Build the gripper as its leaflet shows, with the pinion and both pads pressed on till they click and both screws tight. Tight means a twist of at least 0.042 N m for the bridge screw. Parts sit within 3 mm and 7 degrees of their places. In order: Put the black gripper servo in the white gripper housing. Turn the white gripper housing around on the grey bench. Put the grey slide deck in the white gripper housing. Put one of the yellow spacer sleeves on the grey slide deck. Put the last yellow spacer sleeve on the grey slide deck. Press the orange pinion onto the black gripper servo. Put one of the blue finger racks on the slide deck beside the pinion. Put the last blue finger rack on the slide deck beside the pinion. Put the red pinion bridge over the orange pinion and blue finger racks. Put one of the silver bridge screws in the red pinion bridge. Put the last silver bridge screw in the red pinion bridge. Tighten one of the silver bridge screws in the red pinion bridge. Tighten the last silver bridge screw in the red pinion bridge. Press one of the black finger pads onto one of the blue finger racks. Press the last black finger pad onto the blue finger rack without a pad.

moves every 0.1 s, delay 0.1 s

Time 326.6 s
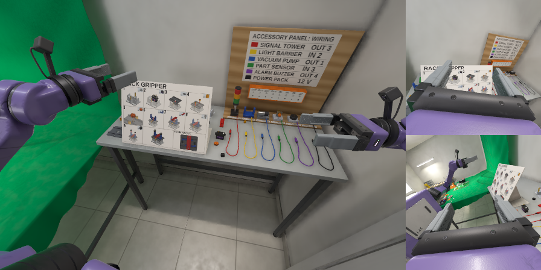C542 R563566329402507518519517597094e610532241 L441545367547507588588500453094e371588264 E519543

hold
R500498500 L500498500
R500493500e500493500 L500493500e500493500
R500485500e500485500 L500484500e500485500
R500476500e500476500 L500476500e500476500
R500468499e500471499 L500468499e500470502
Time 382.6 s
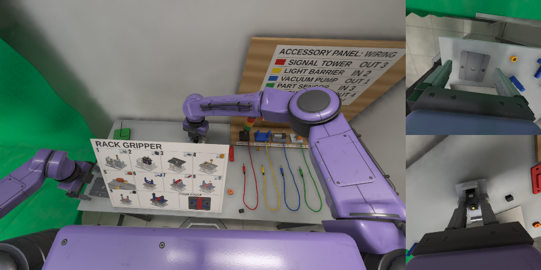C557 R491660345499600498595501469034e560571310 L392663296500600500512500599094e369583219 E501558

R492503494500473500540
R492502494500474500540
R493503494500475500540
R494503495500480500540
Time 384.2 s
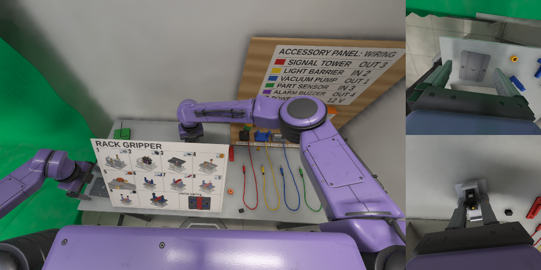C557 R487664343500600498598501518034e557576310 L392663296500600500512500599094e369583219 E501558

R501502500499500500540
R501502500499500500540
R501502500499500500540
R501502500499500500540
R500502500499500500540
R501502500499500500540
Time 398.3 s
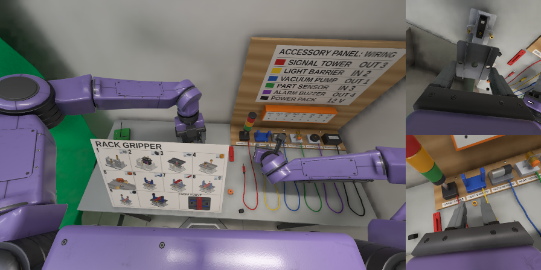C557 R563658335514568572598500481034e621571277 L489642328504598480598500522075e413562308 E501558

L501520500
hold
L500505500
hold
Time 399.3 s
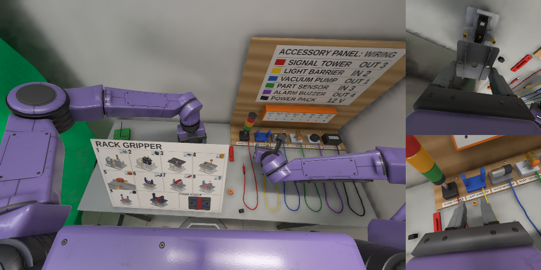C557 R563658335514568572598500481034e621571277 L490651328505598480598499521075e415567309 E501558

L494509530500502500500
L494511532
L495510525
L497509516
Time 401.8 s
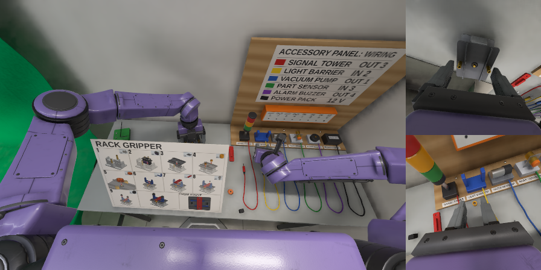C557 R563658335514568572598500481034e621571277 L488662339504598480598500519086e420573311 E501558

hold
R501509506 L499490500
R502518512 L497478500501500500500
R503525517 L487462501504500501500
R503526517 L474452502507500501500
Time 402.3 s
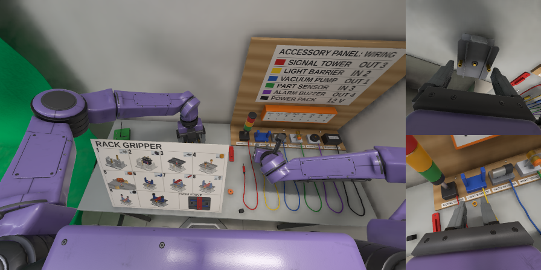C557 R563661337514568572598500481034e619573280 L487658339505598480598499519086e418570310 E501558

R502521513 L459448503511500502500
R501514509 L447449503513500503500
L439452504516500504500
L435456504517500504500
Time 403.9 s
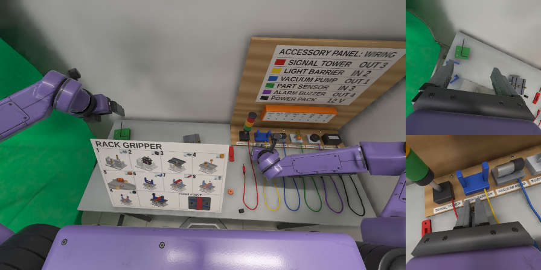C557 R564668342514568572598500481013e617574283 L412614345492588547598499519086e366569252 E501558

L429525503519499505500e508558441
L438541503516499504500
L453555501512499504500
L467561500508500503500
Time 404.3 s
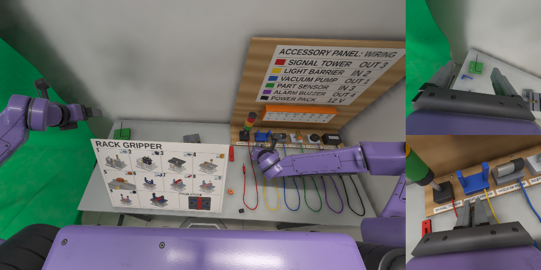C557 R564668342514568572598500481013e617574284 L391618347489576564598499519086e367587234 E501558

L480557500505500502500
L489547499
L495533499
L498521499
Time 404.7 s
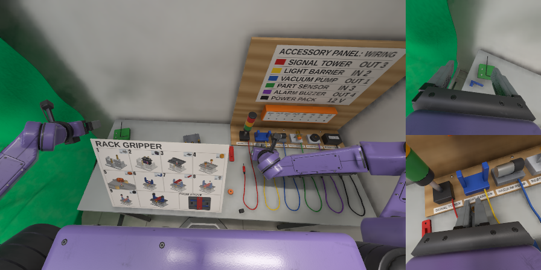C557 R564668342514568572598500481013e617574283 L382635347487571569598500519086e369593227 E501558

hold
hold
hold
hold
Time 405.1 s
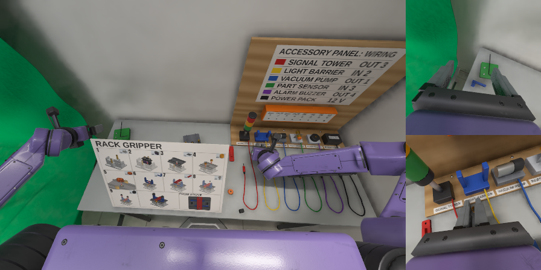C557 R564668342514568572598500481013e617574283 L382640347487571569598500519086e369594227 E501558

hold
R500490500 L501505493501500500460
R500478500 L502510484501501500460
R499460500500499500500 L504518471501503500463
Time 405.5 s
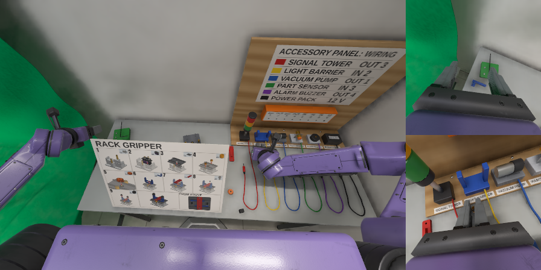C558 R564666342514568572598500481013e617573282 L382641345487570570598500519046e370595225 E501558

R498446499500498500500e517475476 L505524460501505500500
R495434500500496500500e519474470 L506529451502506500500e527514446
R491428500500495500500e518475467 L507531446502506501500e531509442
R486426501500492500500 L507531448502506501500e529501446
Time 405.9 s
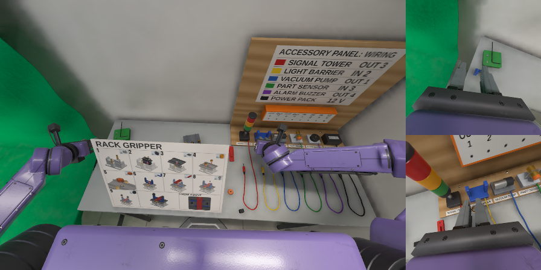C557 R563648342511568572599500485013e623566275 L384650332491569571599500513034e377600211 E501558

R480428501500488500500 L507528453502505501500e521488457
R473436502500483500500 L505523463501504500500e511480470
R467446502500479500500 L504517472e503477482
R463462502500476500500 L502511482500502499500e500482490
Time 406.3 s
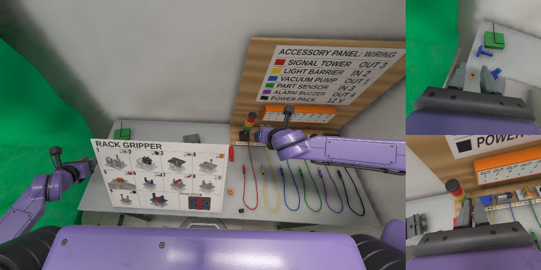C557 R556628342500568573600500499013e626559267 L385657319494568573600500509034e382596199 E501558

R460476502500475500500 L501507490
R459491502500474500500 L501504495500501500500
R459501501500473500500
R459510501500473501500
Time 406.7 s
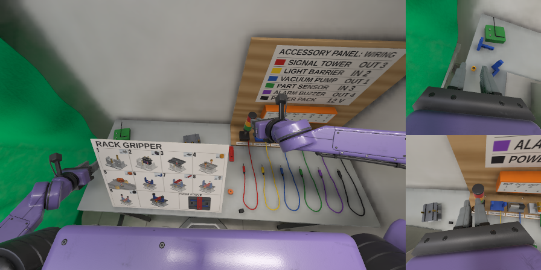C557 R544622343482569570597499526013e624556268 L386659317495568573600500508034e382593198 E501558

R459516500500473501500
R459522500500473501500
R459526500501473501500
R459529499500473501500
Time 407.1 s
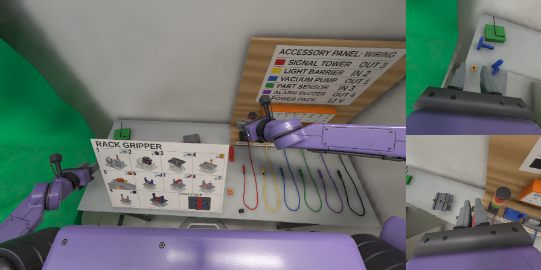C557 R531628343462568563586500552013e620555275 L386659317495568573600500508034e382593198 E501558

R459529499500473500500
R460530498500473500500
R460530498500473500500
R461530497500473500500
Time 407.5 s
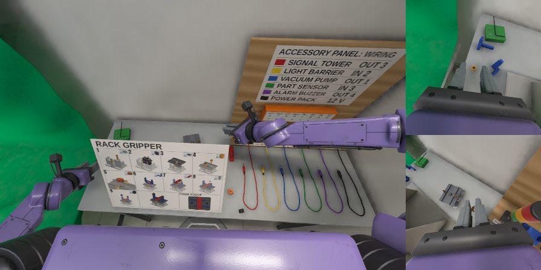C557 R520635343448568551570500571013e615555282 L386659317495568573600500508034e382593198 E501558

R461530497500474501500
R463529497500475501500
R466527497500477501500
R473522498500480500500
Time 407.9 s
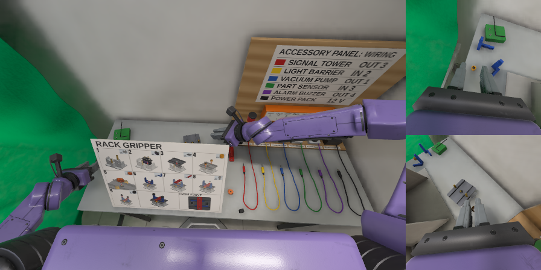C557 R507645342435568534546500589013e602555294 L386659317495568573600500508034e382593198 E501558

R479517498500485500500
R487510499500490500500
R492506499
R497503499500497500500
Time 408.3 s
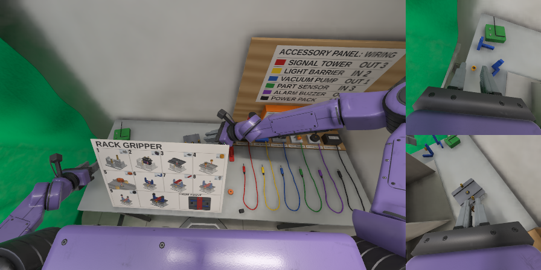C557 R502649341431568525533500594013e595555299 L386659317495568573600500508034e382593198 E501558

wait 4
R500500500
hold
hold
R490501503
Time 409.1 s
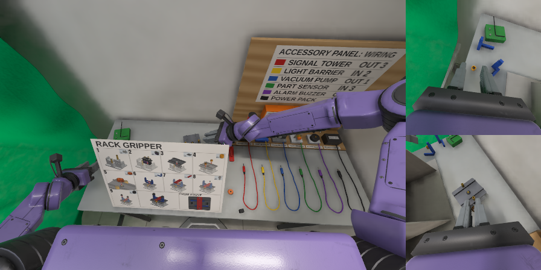C557 R502650341430568524532500595013e594555299 L386659317495568573600500507034e382593198 E501558

R481502506
R474504508
R473505508
R479506506
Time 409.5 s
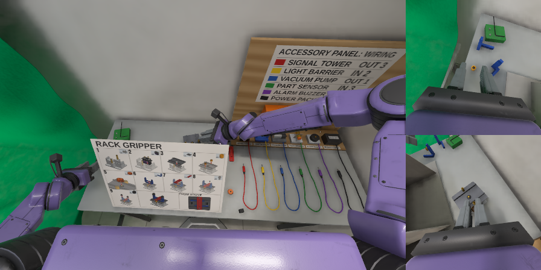C557 R495651343430568523532500595013e589556302 L386659317495568573600500508034e382593198 E501558

R487506504
R495506502
R498505500
R499506500
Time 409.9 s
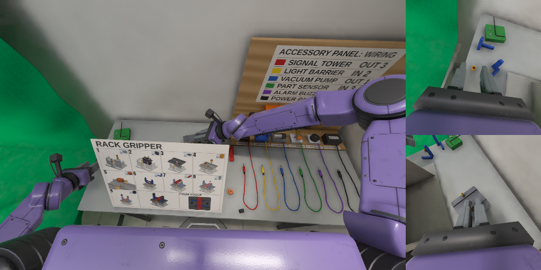C557 R492652344430568524532500595013e586558304 L386659317495568573600500508034e382593198 E501558

R500507500
hold
hold
hold
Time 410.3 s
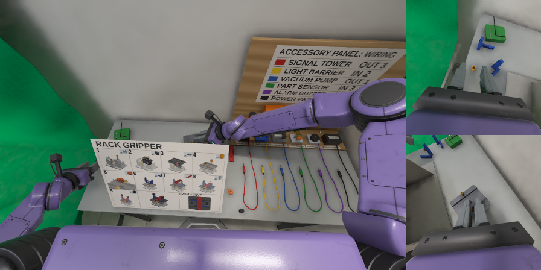C557 R492654344430568524532500595013e586560304 L386659317495568573600500508034e382593198 E501558

hold
hold
R500505500
R500510500
R500510500
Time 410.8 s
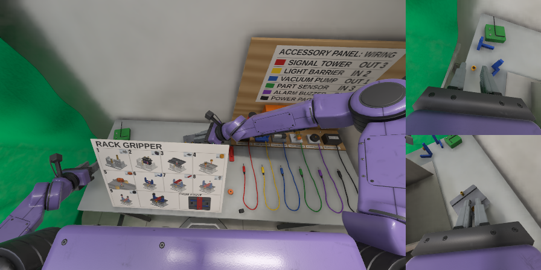C557 R492655344430568524532500595013e587561304 L386659317495568573600500507034e382593198 E501558

hold
hold
hold
hold
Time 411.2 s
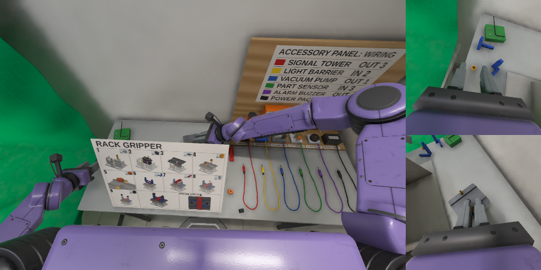C557 R492656345430567524532500595013e587563304 L386659317495568573600500507034e382593198 E501558

hold
R500502499500500499514
R500501499500500499508
R500500500
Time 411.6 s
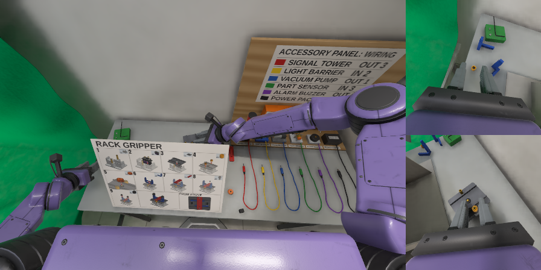C557 R492657344431568524532500595020e586563304 L386659317495568573600500508034e382593198 E501558

hold
hold
hold
hold
R500491500 L500500500499504500500
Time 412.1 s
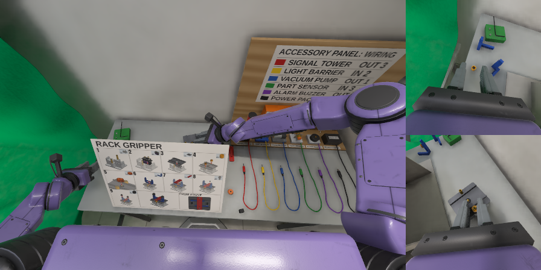C557 R492657344431568524532500595021e586563304 L386659317495568573600500508034e382593198 E501558

R500479500 L499500501498508500500
R502462500 L499500501496514500500
R505448499500499500524 L498499502495518500500
R512438499500497500500e489428478 L498499503493522500500
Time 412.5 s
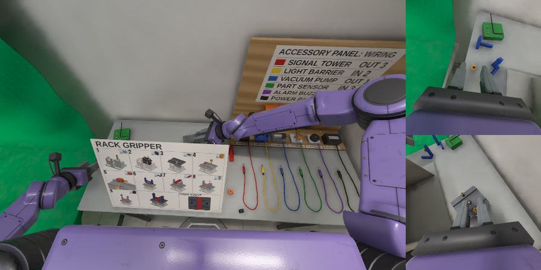C557 R492650344431568524532500595023e586558304 L385659317501570571600500499034e379588200 E501558

R520435497500495500500e487424470 L499500504493524501500e474449542
R532439495500491500500e490428464 L500500505493525501500e482468535
R544448490500488500500e494438461 L500500506494525501500
R555464483499484500500e497451465 L499498504494526502500
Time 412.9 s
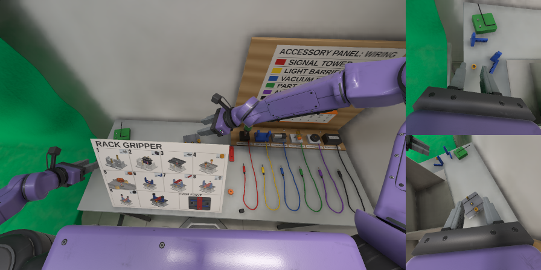C558 R501629343429568519525499597045e584532293 L385659318519576562596500471034e370572213 E501558

R562481475499481500500e496464472 L500497503494527502500
R562500467499478500500e500480482 L499497502494526503500
R558516460499477500500 L499498503495524503500
R549528453499476500500 L498499502496520503500
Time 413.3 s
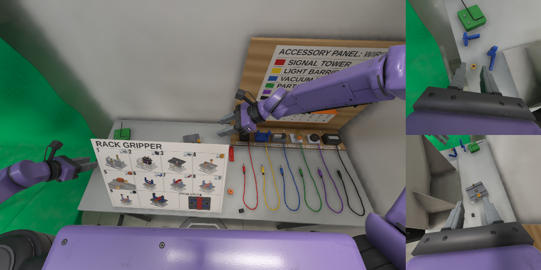C557 R519626334427568504504499600045e584524286 L384659319532580550585500447034e368573218 E501558

R541535447499477500500 L499499502497515502500
R531539440499477500500 L499499501498510501500
R523541437500478500500 L499500500498506501500
R514543435500479499500
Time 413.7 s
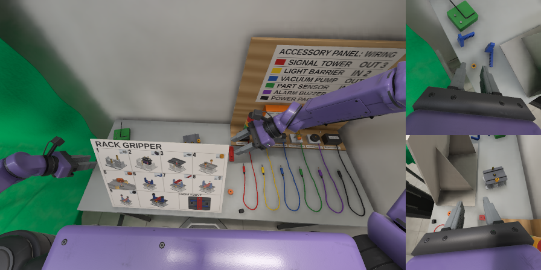C557 R529635320428568488484500599045e589527286 L384659319536582544577500436034e367574221 E501558

R508544436500481499500
R503544441499484499500
R500542447499486500500
R498537460499490500500
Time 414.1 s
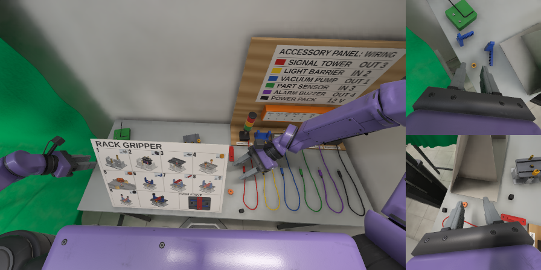C557 R531649301431568475465500594045e592533290 L383659319537583542576500435034e367574222 E501558

R498530473500493500500
R499522485
R500514493
R500508497
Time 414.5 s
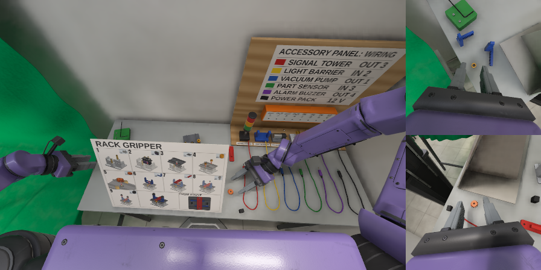C557 R531659292434568469458500591045e593543295 L383659319537583542576500435034e367574222 E501558

hold
hold
R500500500
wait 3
Re500499500 Le502511494
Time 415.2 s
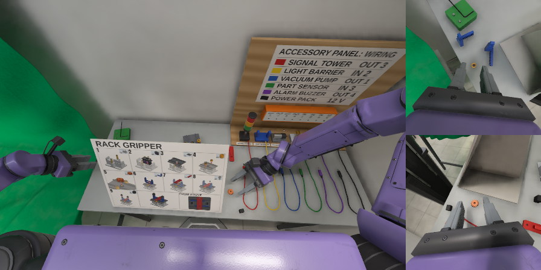C557 R531659292434568469458500591045e593543295 L383659319537583542576500435034e367574222 E501558

Le504519489
Le505526489
Le507530488
Le508531488
